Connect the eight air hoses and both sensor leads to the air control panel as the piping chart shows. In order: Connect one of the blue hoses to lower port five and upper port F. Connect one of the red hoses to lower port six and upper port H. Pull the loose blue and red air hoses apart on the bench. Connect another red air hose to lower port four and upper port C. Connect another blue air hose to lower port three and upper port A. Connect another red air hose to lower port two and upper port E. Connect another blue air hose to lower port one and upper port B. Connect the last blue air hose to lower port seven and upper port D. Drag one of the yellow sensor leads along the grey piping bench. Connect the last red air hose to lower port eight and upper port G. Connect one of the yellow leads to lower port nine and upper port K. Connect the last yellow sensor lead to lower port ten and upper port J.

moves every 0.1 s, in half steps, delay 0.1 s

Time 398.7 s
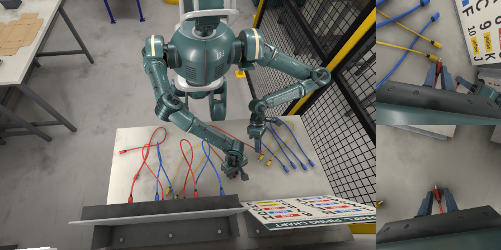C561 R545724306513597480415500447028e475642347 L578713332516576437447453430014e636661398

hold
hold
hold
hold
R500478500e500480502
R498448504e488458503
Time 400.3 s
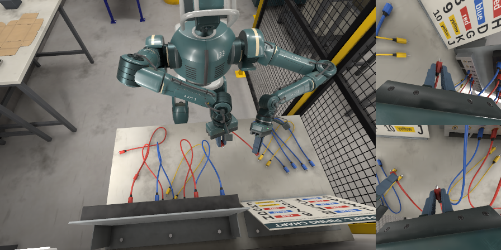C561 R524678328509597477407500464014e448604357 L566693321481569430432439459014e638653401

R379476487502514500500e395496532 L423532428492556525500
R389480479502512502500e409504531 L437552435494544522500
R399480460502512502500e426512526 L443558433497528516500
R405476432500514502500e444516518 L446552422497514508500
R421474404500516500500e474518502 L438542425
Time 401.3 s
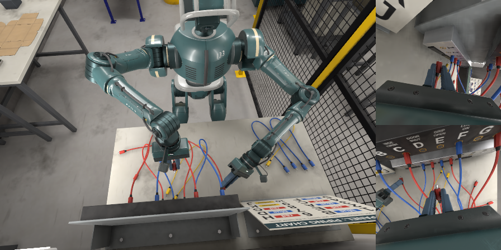C561 R480664295503597477401500488014e425608361 L529705288437555446436423496014e614662371

R497542436 L423504478502500500500
R501544462 L441504483
R503530482 L463500489
R503518492 L480502496
R502508496 L490500499
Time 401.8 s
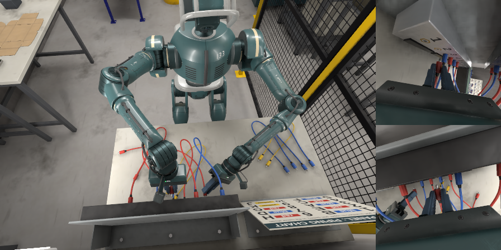C561 R479672279502597476400500491014e433616354 L511707283437556446436423496014e600664362

hold
hold
R500500500 L500500500
hold
hold
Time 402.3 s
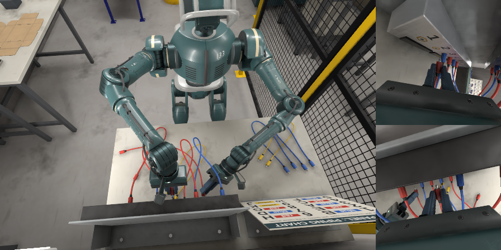C561 R479673279502597476400500491014e433616353 L510707283437556446436423496014e599664362

hold
hold
hold
hold
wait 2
R492498493500502500500 L513508489500498500500
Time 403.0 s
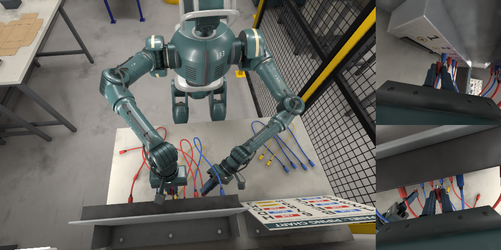C561 R479673279502597476400500491014e433616353 L510707283437556446436423496014e598664362

R485496489502502502500 L524516480500496500500
R489498485 L522514480500496500500
R497498486 L509504485
R501498486 L501498486
R499498486498500500500 L501498484
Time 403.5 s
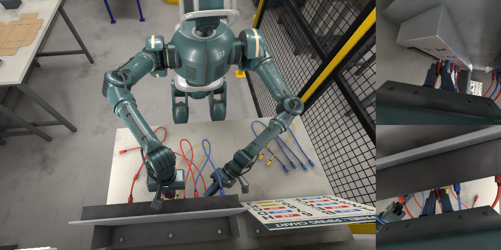C561 R477672276501597477400499492014e435617352 L514709279438556445436423494014e598666362

R501500484496500500500 L504500480498498500500
R500500480494502500500 L506500478496496500500
R500500478492502497500 L508498477496496500500
R500498476 L510496475496496500500
L510496475496494500500
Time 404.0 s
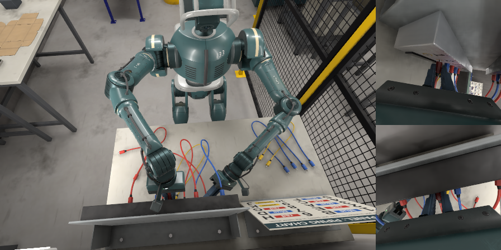C561 R477672274502597475400500493014e437619351 L514709277438556444436424495014e596666361

R498498478492502499500
hold
L509496483
hold
hold
R498498494498500500500 L504498494498498500500
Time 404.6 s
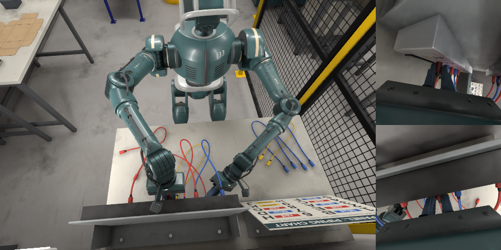C561 R477672273502597474400500493014e437619351 L514709275439556444436424494014e595666361

R500500504500500500500 L502500504500498500500
R500500506 L502500506
L502500506500500500500
hold
R500500504
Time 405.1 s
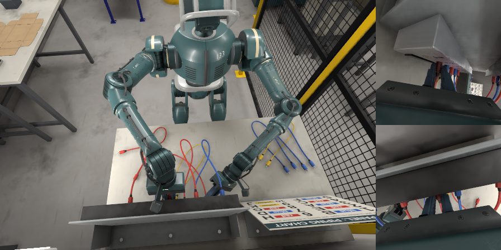C561 R477672273502596474400500493014e435618352 L514709275439555443436424494014e596666361

R500500504502500500514 L502500504500500500514
hold
hold
hold
R500498502 L502500502
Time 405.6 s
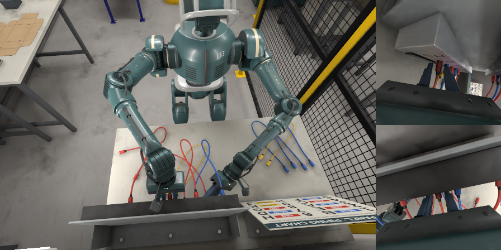C561 R477672274502597474400500493028e435618352 L514709276439555443436424494028e596666361

R501480514e495478510 L507492515e516486503
R506462531500498500500 L518484529
R527460560498484500500 L537480541
R554476584496468500500 L557486545
R575490598494456500500 L573492540
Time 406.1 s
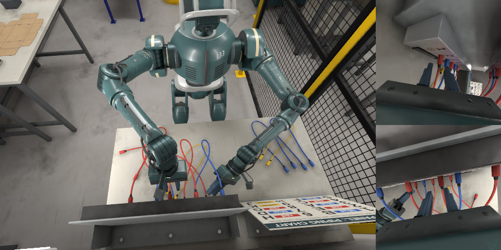C561 R481666283504596474401500485028e432613355 L519706282439555443436424494028e603664364

R584500603494452498500e476476522 L581498536
R586506605496450498500e487480517 L586500533
R586506605496450498500e495486512 L588500533
R588506605496450496500e502492506 L590494535500502496500
R588506605496450496500e510492501 L590482535503502492500
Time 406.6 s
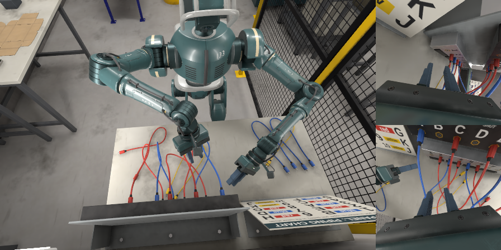C561 R502666309517595473416500445028e426607360 L541705292439555443436424494028e621662377

R588512605496450496500e519496493 L585464537505502482500
R590520601496448494500e529502488 L583452539508502473500
R593532597496448494500e540508481 L581442538509502467500
R593538593496448494500e550514476 L579436538509502465500
R594548587498446494500e560524471 L579434538509504465500
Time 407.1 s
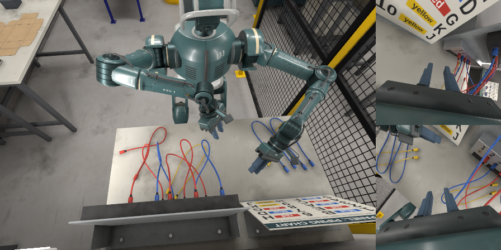C561 R526671336532593480449499414028e433606359 L563694303451570448422438491028e633652390

R592558579498446494500e569534469 L579434536511504465500
R593568571498448494500e575544468 L581432536511502465500
R591574567501450492500e581550470 L581430536511502465500
R589580563501450492500e582562472 L581430538509502465500
R588582561501450492500 L581430538509502465500
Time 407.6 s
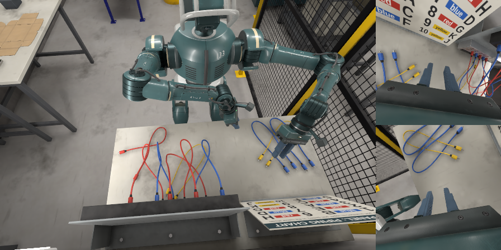C561 R550688356543590498495500400028e451615351 L583676313473586456407465490028e637642398

R588584559500452494500 L583430539511502465500
R586582557500452494500 L581432536511502465500
R582580556500454494500 L570440529508502471500
R572572550502458494500e575582512 L554450524506500476500
R553552536502470494500 L539466517505500482500
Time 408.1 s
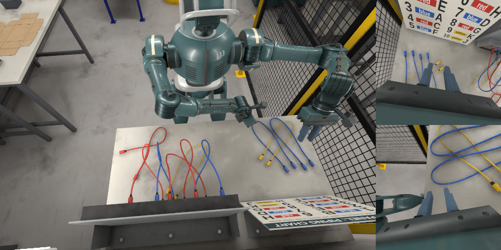C561 R572709372544588518537501407028e474637348 L603659323496593464401492491028e638635403

R533534521500482496500 L523478510503500488500
R517518509500490498500 L512488503
R510510505 L506492502500500496500
R504504502500498500500
hold
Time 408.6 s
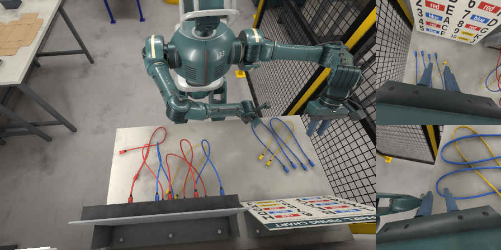C561 R579715377543587525549501413028e483648350 L607655326503594466400500491028e638634403

hold
hold
R504512506
R507524513498500500500
R509530515
R511530513
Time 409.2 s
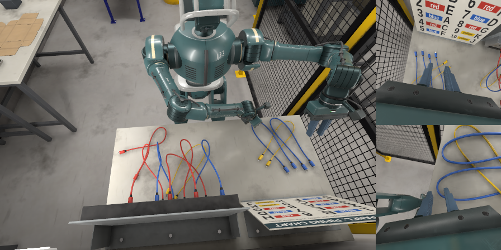C561 R579718378543587525550500413028e484649351 L607655326503594466400500491028e638634403

R513528509
R511524509
R508516505
hold
R504512504500500500472
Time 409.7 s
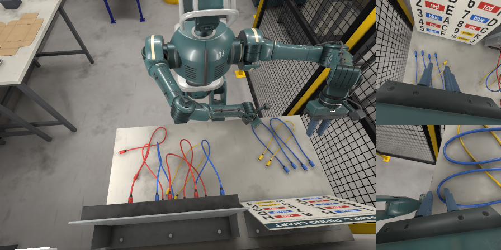C561 R581723380543587525550500413028e487652352 L607654325503594466400500491028e638633403

hold
hold
hold
L504502498
hold
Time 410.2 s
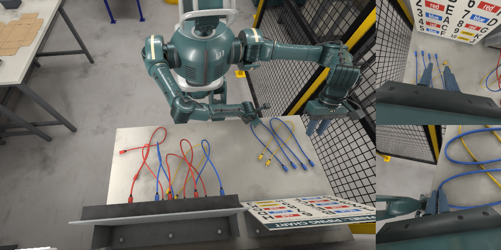C561 R581723381543587525550500413005e487652352 L607655326503594466400500491028e638634403

hold
hold
R504498504e506488502
R499482512
R492462525
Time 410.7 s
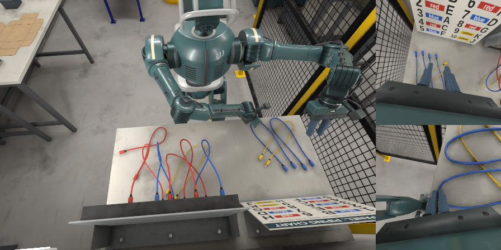C561 R581723381543587525550500413005e487651352 L607655326503594466400500491028e638633403

R484444529
R486424519
R492408503e484446497
R495398490
R497392484
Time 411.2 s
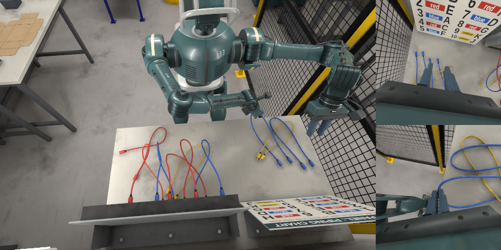C561 R579707385543587524549500413005e485640351 L607655325503594466400500491028e638633403

R499390482
R502394480e484456503
R502394480e489452507
R500392480e491454509
R500392480e495458512
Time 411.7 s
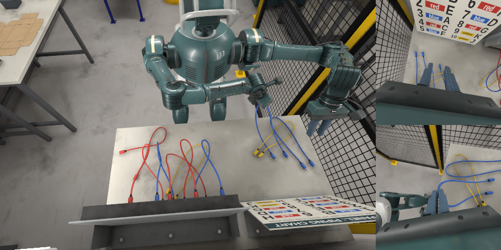C561 R578678380543587525550500413004e480628352 L607655325503594466400500491028e638633403

R500394480e497460514
R500394480e501460516
R499398482e505462518
R501410484e507466519
R501424486e509470519
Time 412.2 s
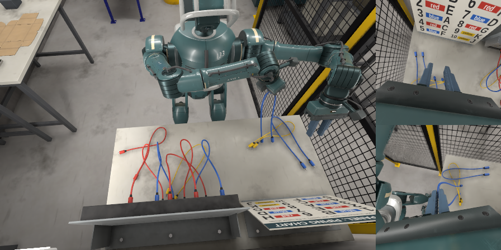C561 R578650375543587525550500413004e480617356 L607655325503594466400500491028e638634403

R501442488
R501458492
R500478496
hold
hold
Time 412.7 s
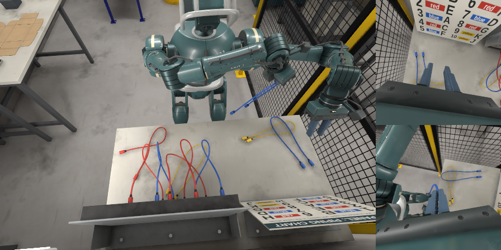C561 R578637373543587525550500413004e482612359 L607655325503594466400500491028e638633403

hold
hold
hold
hold
hold
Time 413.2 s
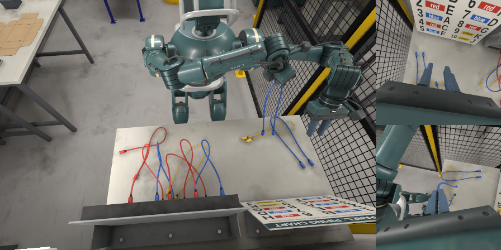C561 R578637373543587525550500413004e482612359 L607655325503594466400500491028e638633403

hold
hold
hold
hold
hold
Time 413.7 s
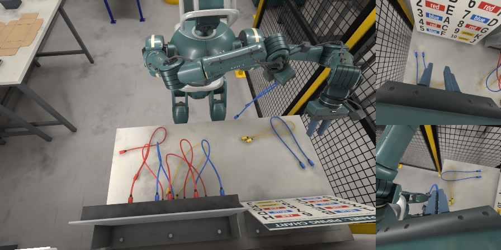C561 R578637373543587525550500413004e482612359 L607655325503594466400500491028e638633403

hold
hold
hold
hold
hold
